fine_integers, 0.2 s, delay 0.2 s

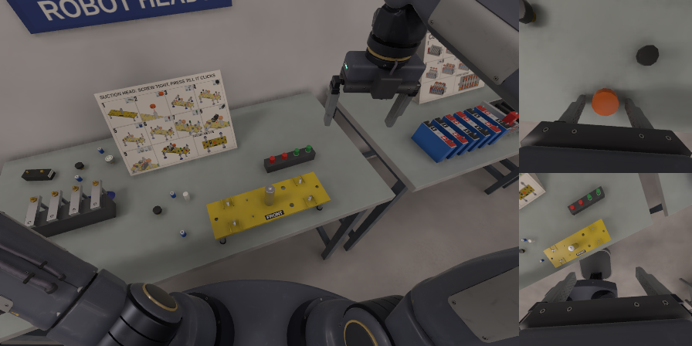R 407 -181 1286, 0 0 -100, 0 -100 0, 110. L 129 627 876, 0 0 -100, 37 -93 0, 73. Base. Head 1 54. Camera 45 4 1595, 59 1 -81, 3 -100 0
40670,-18069,128606,31412,-13,-35,11000,12944,62689,87612,30853,5916,-19,7288,0,0,0,260,9379

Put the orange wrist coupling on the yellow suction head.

40666,-18084,128605,31420,-15,-15,11000,12916,62721,87471,30783,5904,-41,3288,-1,-1,0,260,9379
